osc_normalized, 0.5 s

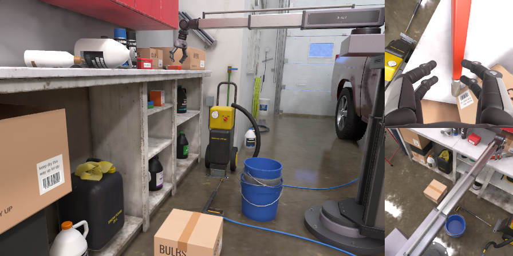R 1195 49 1068, 28 -8 -96, 68 72 14, 47, tips 18 -31 146, 18 32 147, -18 31 146, -18 -31 147. Camera 344 1792 1004, 37 -90 -22, -92 -39 2

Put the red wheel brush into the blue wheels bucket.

[0.096, 0.028, 0.001, 0.014, -0.020, 0.006, 0.26, 0.000, 0.000, 0.000, 0.000, 0.000, 0.000, 0.000, 0.000, 0.000, 0.000, 0.000, 0.000]
